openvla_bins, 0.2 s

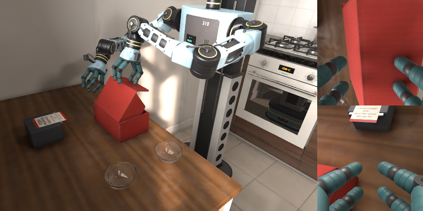R -320 -84 1062, -31 92 -24, -81 -12 57, 18, tips 18 -17 131, 19 17 131, -19 17 131, -19 -17 131. L -138 -108 957, -27 92 30, 73 -1 68, 58, tips 19 37 131, 19 -37 131, -19 -36 131, -19 39 131. Base. Camera 588, 6 -88 -48

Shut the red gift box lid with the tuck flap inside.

123 141 109 141 125 102 42 128 128 128 128 128 128 128 128 128 128 128 128 128 128 128 128 128 128 133 128 128 128 128 128 128 128 128 128 128 128 128 128 128 128
